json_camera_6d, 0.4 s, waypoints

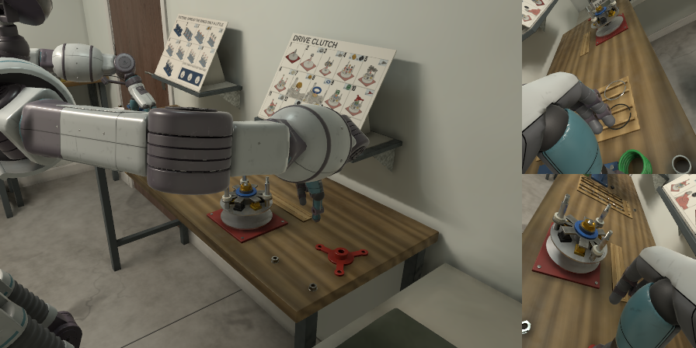R 125 84 1150, 1 91 42, -30 -40 87, 42, tips 21 16 153, 21 101 154, 9 55 93. L -454 -183 1757, 0 91 42, -78 -26 56, 65, tips 21 -16 153, 33 -101 155, 9 -101 155. Base. Camera 702, 0 -91 -42
{"right": {"position": [0.125, 0.084, 1.150], "rotation": [-0.953, 0.134, -0.271, -0.303, -0.399, 0.865], "gripper": 0.042, "thumb": [0.021, 0.016, 0.153], "index": [0.021, 0.101, 0.154], "middle": [0.009, 0.055, 0.093]}, "left": {"position": [-0.454, -0.183, 1.757], "rotation": [-0.620, 0.330, -0.712, -0.784, -0.258, 0.564], "gripper": 0.065, "thumb": [0.021, -0.016, 0.153], "index": [0.033, -0.101, 0.155], "middle": [0.009, -0.101, 0.155]}, "base": [0.000, 0.000, 0.000]}

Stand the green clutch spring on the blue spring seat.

{"right": {"position": [0.125, 0.084, 1.151], "rotation": [-0.954, 0.135, -0.269, -0.301, -0.398, 0.867], "gripper": 0.042, "thumb": [0.021, 0.016, 0.153], "index": [0.021, 0.102, 0.155], "middle": [0.009, 0.055, 0.093]}, "left": {"position": [-0.453, -0.111, 1.794], "rotation": [-0.621, 0.333, -0.710, -0.784, -0.264, 0.562], "gripper": 0.065, "thumb": [0.021, -0.015, 0.153], "index": [0.033, -0.101, 0.155], "middle": [0.009, -0.101, 0.155]}, "base": [0.000, 0.000, 0.000]}
